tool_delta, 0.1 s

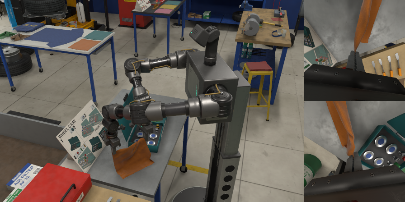R -58 1170 1375, 0 100 0, -56 0 83, 2. L -242 1162 1252, 0 100 0, 56 0 -83, 2. Base. Camera 2168, -1 54 84, 100 2 0

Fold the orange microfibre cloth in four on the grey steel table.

R499505479500500500501 L500495473500500501501 B500500500
